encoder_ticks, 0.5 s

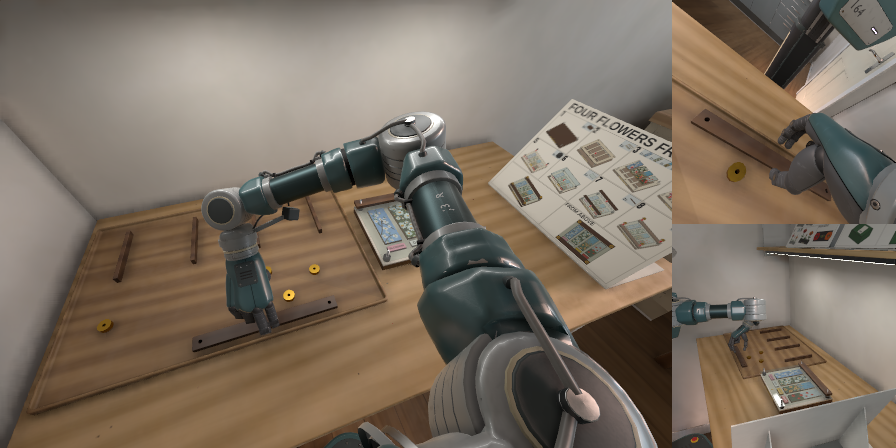R joints 91 41 -108 101 125 -82 -107, 394 -95 50, -1 -1 -100, -94 35 1, 39, tips 15 20 124, 23 74 125, 7 74 125, -10 40 66, -22 39 59. Torso joints 638. Base. Head -38 46. Camera 117 -53 560, 55 -42 -72, -61 -79 0
3087,2510,823,3202,3467,1110,836,39,15,20,124,23,74,125,7,74,125,-10,40,66,-22,39,59,638,0,0,2048,1616,2572

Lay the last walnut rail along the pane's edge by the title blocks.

3056,2486,820,3181,3442,1130,830,39,15,20,124,23,74,125,7,74,125,-10,40,66,-21,39,59,638,0,0,2048,1617,2572
